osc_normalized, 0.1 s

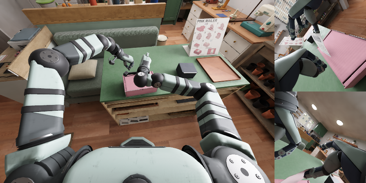R 588 -39 1049, 68 -2 -73, 69 -31 65, 81, tips 16 -7 103, 20 88 105, 6 90 105, -9 34 55. L 605 55 987, 0 0 -100, -16 99 0, 0, tips 7 -36 102, 18 -37 104, 2 -43 106, -11 -42 102. Base. Head 0 57. Camera 125 0 1441, 54 0 -84, 0 -100 0

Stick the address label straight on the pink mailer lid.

[0.000, 0.000, 0.000, 0.000, 0.000, 0.000, -1.00, 0.000, 0.000, 0.000, 0.000, 0.000, 0.000, 0.000, 0.000, 0.000, 0.000, 0.000, 0.000, 0.000, 0.000, 0.000, 0.000, 0.000, 0.000, 1.00, 0.000, 0.000, 0.000, 0.000, 0.000, 0.000, 0.000, 0.000, 0.000, 0.000, 0.000, 0.000, 0.000, 0.000, 0.000, 0.000, 0.000]
